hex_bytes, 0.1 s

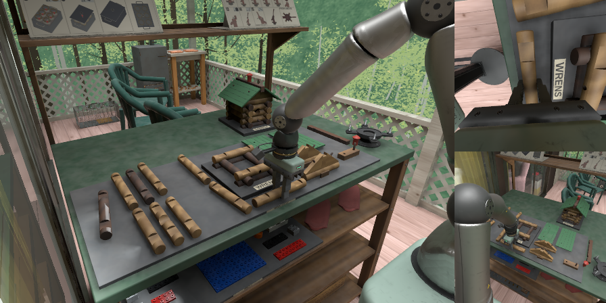R 154 475 699, 0 100 0, -55 0 83, 26. Camera 504, 0 44 90, 100 0 0

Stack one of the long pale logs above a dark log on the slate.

80E81B741800806839DA8
